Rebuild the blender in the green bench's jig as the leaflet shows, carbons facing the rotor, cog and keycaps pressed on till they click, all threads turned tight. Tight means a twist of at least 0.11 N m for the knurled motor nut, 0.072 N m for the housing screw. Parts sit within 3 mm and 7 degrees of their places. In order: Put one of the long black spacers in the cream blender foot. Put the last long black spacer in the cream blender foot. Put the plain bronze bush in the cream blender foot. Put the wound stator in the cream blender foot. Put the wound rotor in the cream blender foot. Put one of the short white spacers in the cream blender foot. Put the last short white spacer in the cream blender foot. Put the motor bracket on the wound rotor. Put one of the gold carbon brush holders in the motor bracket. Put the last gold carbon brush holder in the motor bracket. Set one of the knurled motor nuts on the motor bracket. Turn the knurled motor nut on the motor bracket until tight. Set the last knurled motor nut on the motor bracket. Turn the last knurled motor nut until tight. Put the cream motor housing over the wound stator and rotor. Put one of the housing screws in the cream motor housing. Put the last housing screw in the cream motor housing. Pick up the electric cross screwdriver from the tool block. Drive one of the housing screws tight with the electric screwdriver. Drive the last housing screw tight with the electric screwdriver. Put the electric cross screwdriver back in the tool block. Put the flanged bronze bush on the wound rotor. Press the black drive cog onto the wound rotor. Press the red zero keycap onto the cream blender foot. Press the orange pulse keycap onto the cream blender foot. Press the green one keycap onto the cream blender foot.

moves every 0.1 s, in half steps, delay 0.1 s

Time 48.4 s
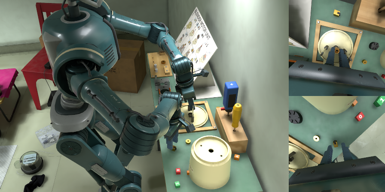C539 R508723454500600500445500416029e484640388 L533718498521598501505500400015e501666569

L500512500
hold
hold
L500500500
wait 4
L500502500
L497506501501498503500
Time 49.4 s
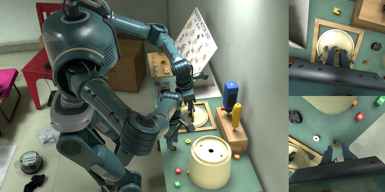C539 R508723454500600500445500416029e484640388 L533720498521598501506500400015e501667569

L495510502
L495510502499498502500
L496512500
L497512501
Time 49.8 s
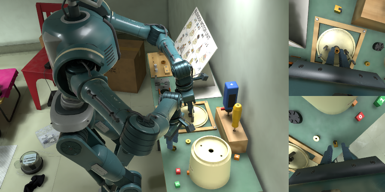C539 R508723454500600500445500416029e484640388 L532721498520598502507500400015e500668569

L500510500
L502506501
L500504500
L500504500
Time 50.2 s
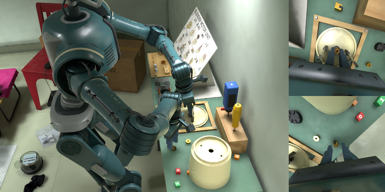C539 R508723454500600500445500416029e484640388 L532723498520598501507500400015e500669569

L500504500
L500504500
L500506500
L500508500
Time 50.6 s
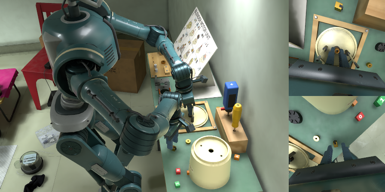C539 R508723454500600500445500416029e484640388 L532724498520598501507500400015e499670569

L500508500
L500506500
L500504500
hold
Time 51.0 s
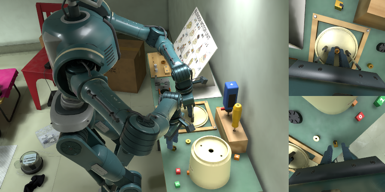C539 R508723454500600500445500416029e484640388 L532725498520598501507500400015e499670569

hold
L500504500500500500510
L500504500500500500508
hold
hold
